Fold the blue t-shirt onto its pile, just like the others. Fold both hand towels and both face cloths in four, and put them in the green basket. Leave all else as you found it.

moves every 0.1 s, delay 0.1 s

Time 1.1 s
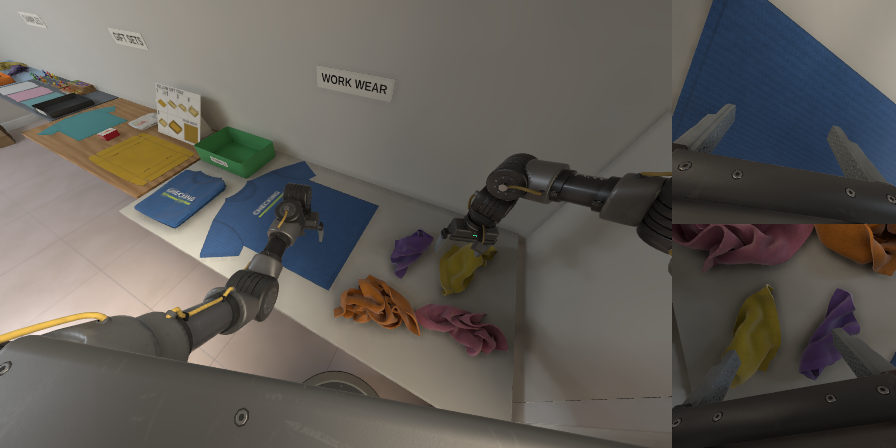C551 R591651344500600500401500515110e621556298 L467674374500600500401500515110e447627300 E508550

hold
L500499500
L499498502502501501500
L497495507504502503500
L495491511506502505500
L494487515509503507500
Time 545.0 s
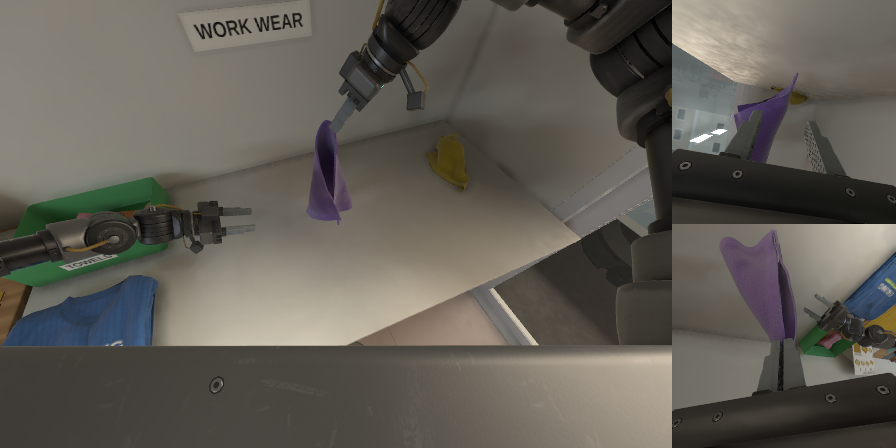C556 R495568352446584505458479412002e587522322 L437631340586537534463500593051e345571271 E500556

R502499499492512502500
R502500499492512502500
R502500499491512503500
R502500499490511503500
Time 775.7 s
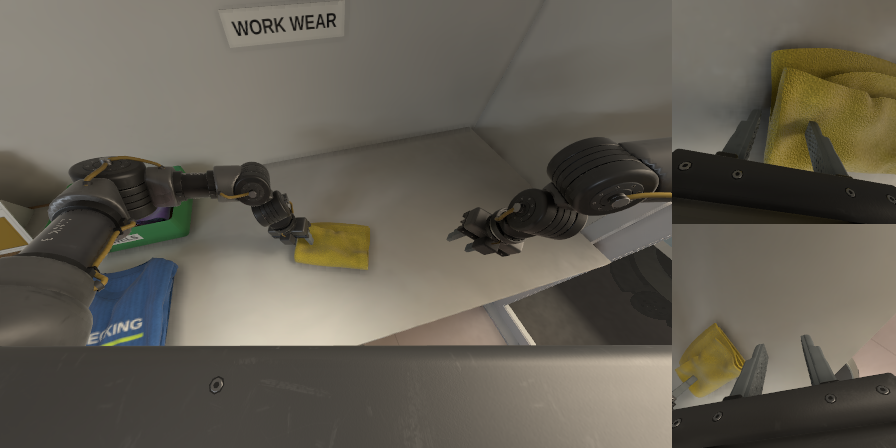C556 R574625318489595529585524453040e636533290 L468664340523597512597478488054e396578319 E500556

L500506499500500500496
L501504500500500499500
L502502500500500498491
L502501500500500497500
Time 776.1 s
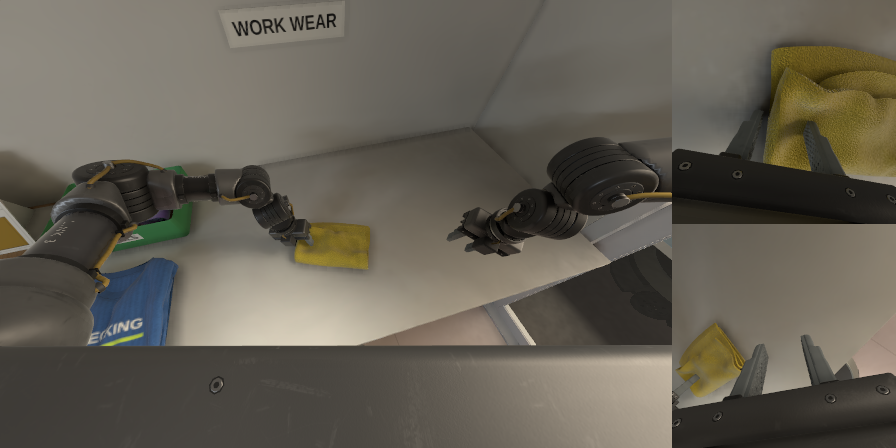C556 R573625318489595529585524453040e636533290 L469665340524596512597477488045e395579319 E500556

L502501500499501496492
L503501500499501496500
L503501500500501496496
L504501500500500495500
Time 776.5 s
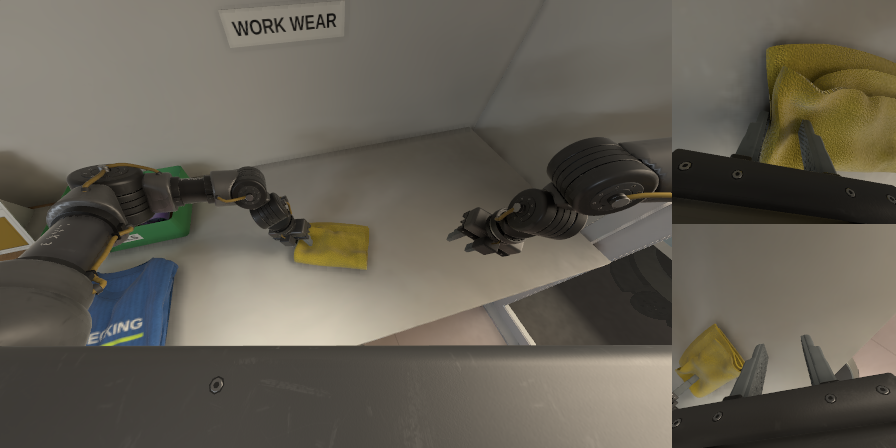C556 R574625318489595529585524453040e636533290 L470665340530595511595471488033e393580317 E500556

L503501500500500495494
L504501499500501494500
L504501499499501494494
L504501499
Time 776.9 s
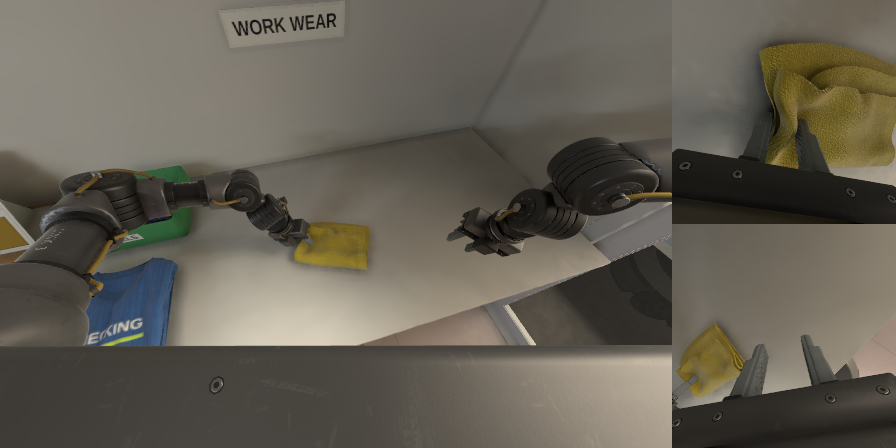C556 R574625318489595529585524453040e636533290 L471665340538592510592464487023e390582315 E500556

L504500500500500499494
L504500500
R500500500 L504500499
hold
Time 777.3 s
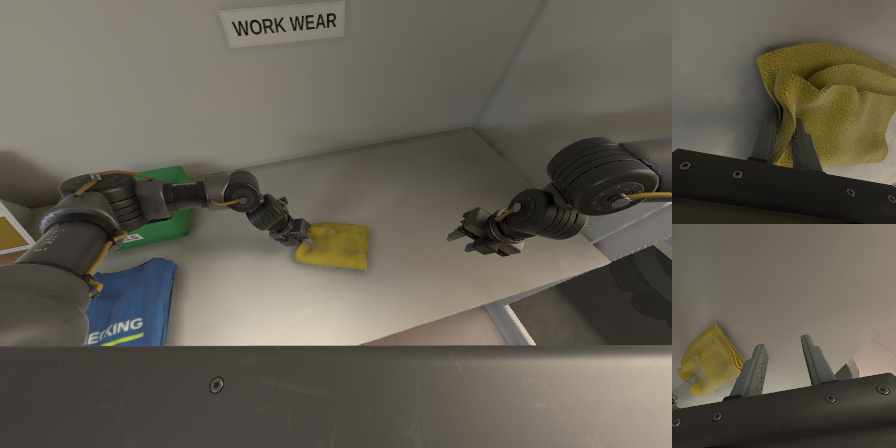C556 R573625318489595529585524453040e636533290 L473665340538592510592463487018e390582315 E500556

hold
hold
L501501500500500500491
L501500500500500500491
L500500500500500500491
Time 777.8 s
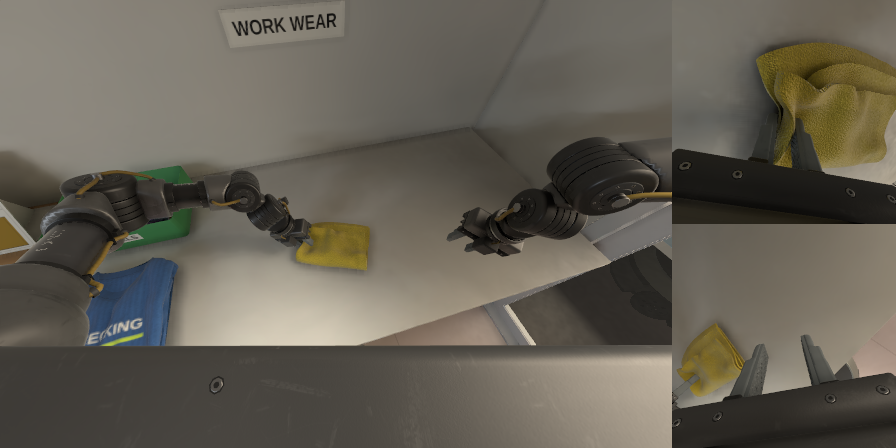C556 R573625318489595529585524453040e636533290 L473664340539592510592463487011e390582315 E500556

L499502500499500500494
L499503500499500500495
hold
hold
hold
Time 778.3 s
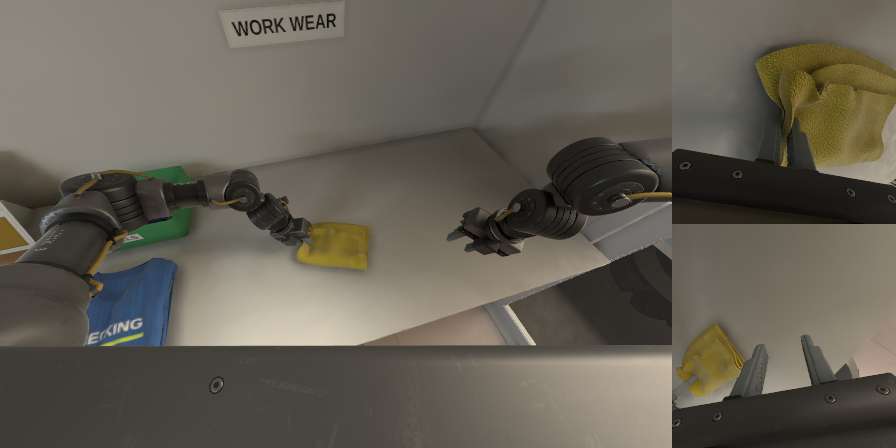C556 R573625318489595529585524453040e636533291 L473664340539592510592462487009e390582315 E500556

L499500499
L499497499500499501500
L499493500
L500489500499498501500
L501485500499498501500
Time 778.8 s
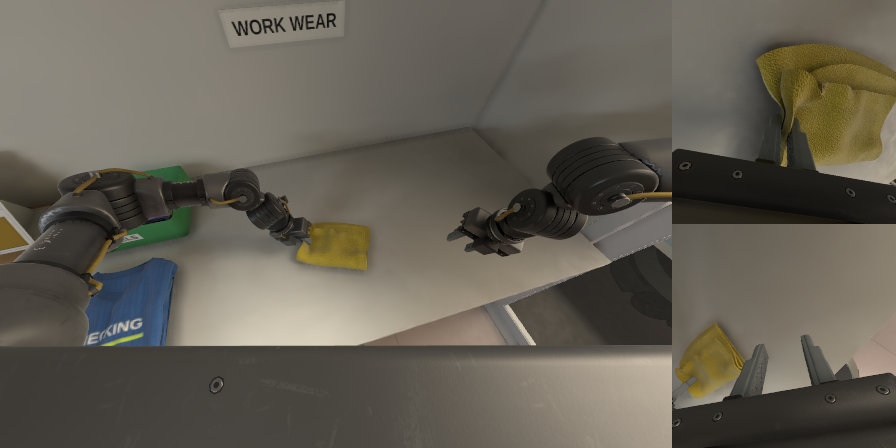C556 R573625318489595529585524453040e636533290 L473662339538592510592464488009e390580316 E500556

L502484500500498501500
L501483500500498501500
L501482500500498501500
L501482500499499502500
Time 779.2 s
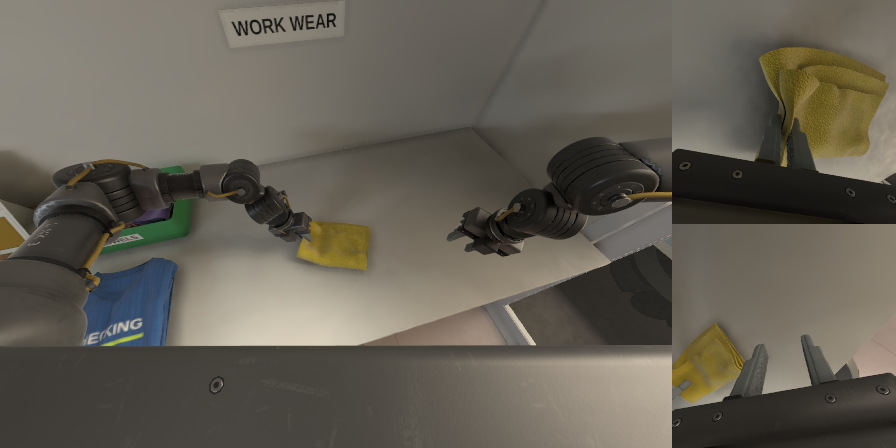C556 R573625318489595529585524453040e636533290 L473655339536593511593465491009e391575317 E500556

L501481500500499504500
L501479500500499504500
L501478500500500504500
L500477500500500505500
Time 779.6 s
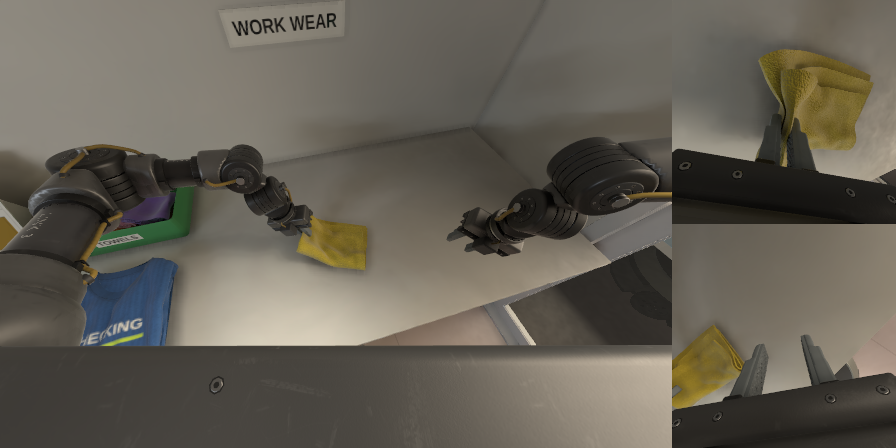C556 R573625318489595529585524453040e636533290 L474647339531594511595470492009e394569321 E500556

L501475500500500505500
L502474500500500505500e512473509
L501474500500500504500e512469508
L501479500500500504500e509472506
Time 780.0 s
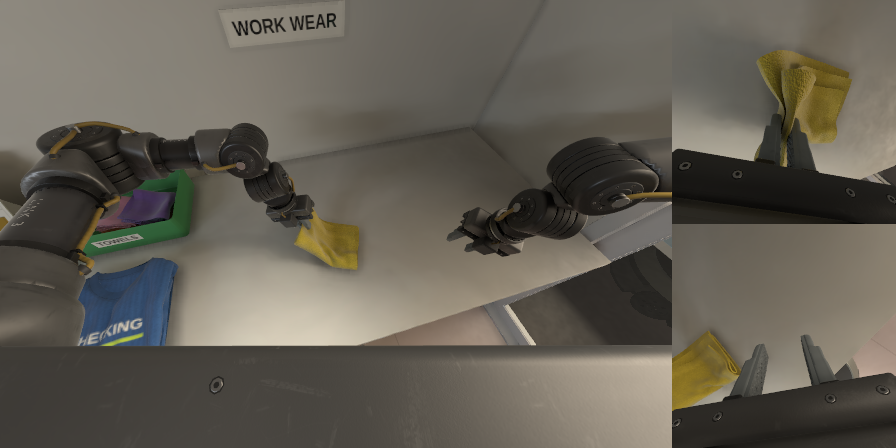C556 R573625318489595529585524453040e636533290 L474637339525596512597476491009e398558324 E500556

L500485500e508478504
L500491500500499502500
hold
hold
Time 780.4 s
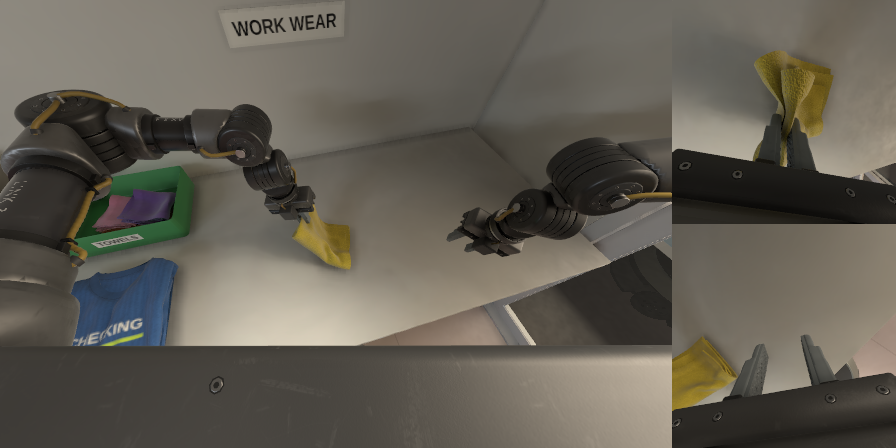C556 R573625318489595529585524453040e636533290 L474631339522597512597479492009e401552325 E500556

hold
hold
L499495500500497501500e502491501
L497488500500494503500e506482502
L495480500500490504500e510472502
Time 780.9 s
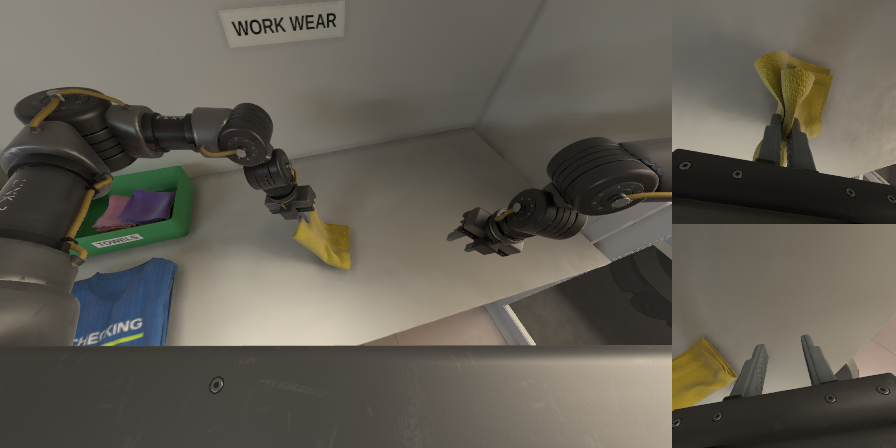C556 R573625318489595529585524453040e636533290 L474630340521597513598480494009e402548325 E500556

L494476500500487505500e511462501
L492475501500485506500e513458500
L490477500499485506500e513461498
L489477501499488505500e508463495
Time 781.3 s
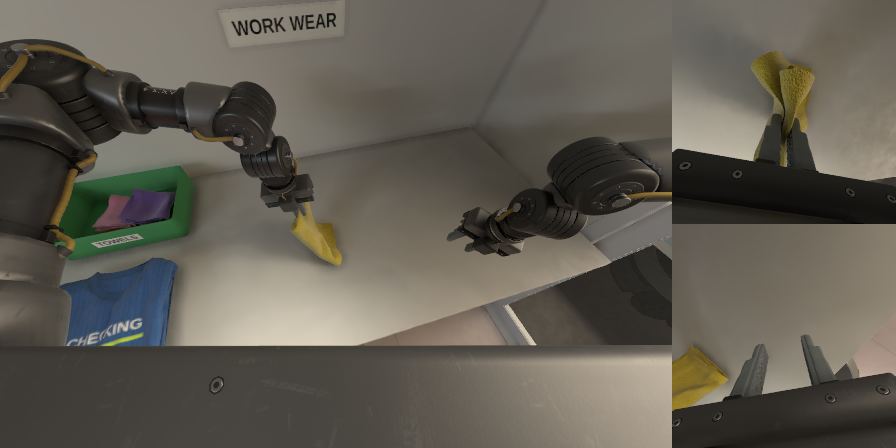C556 R573625318489595529585524453040e636533290 L471620340512598516598486512009e406533325 E500556

L488478502499492504500e504466493
L485480502499496503500e498467490
L483480503499499503500
L481481503
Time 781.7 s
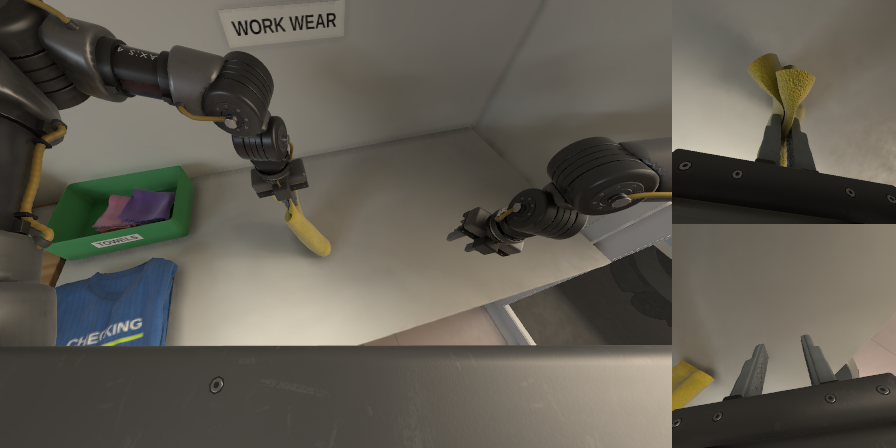C556 R573625318489595529585524453040e636533290 L466611341505599516597492522009e406520321 E500556

L480482504499500502500
L478484505499499503500
L478484505e488483489
L478485505500500502500e489479487
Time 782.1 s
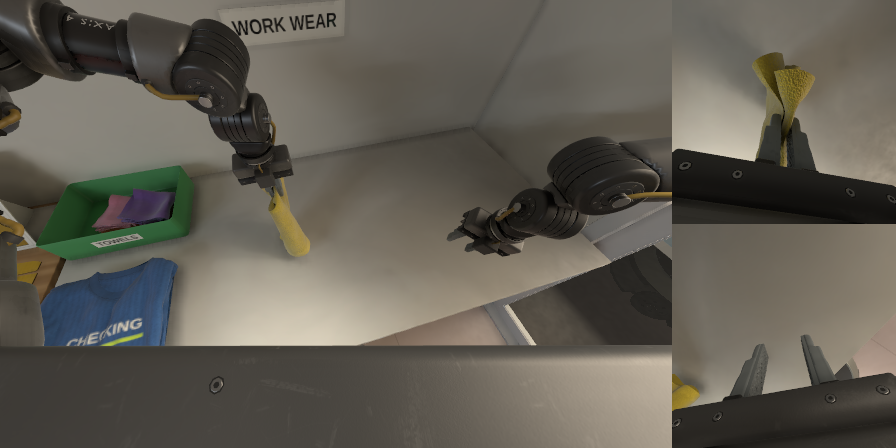C556 R573625318489595529585524453040e636533290 L457604342502599514597495522009e400514317 E500556

L478487505500500503500e488481487
L477489504
L477489505
L478490505
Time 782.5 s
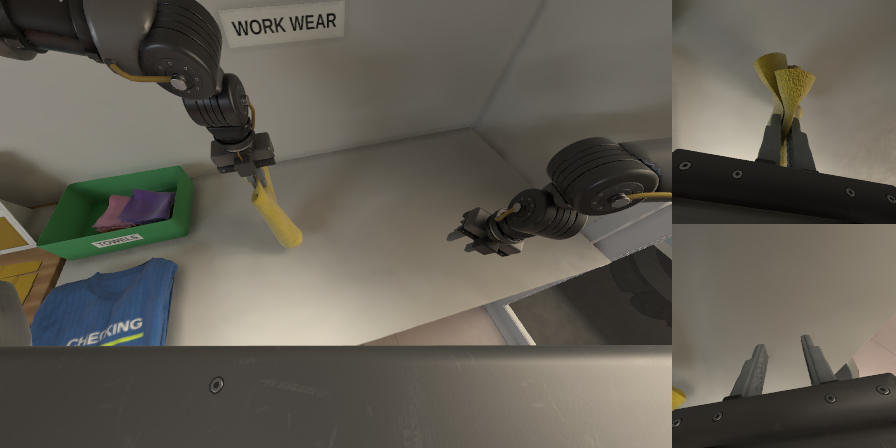C556 R573625318489595529585524453040e636533290 L448599344500599514598497522009e394509313 E500556

L477490505
L477490504500499502500
L477490504
L476491505499500502500
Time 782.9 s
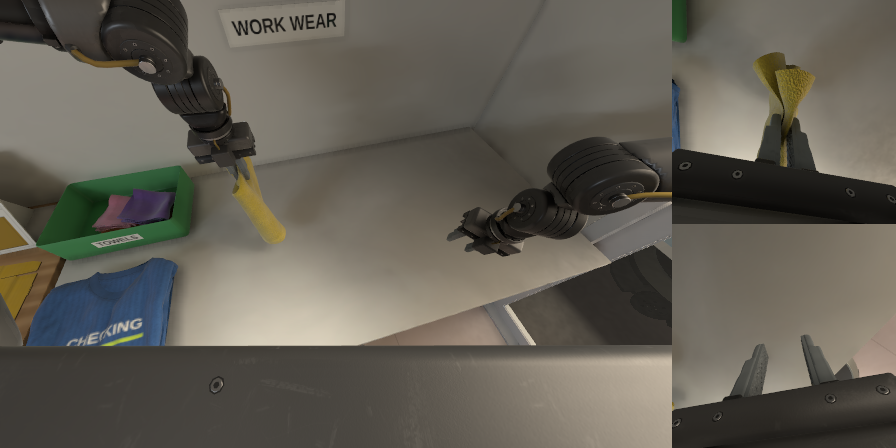C556 R573625318489595529585524453040e636533290 L439595346499599514597498522009e387508308 E500556

L475492505
L475493505
L475493505e487496489
L475493505
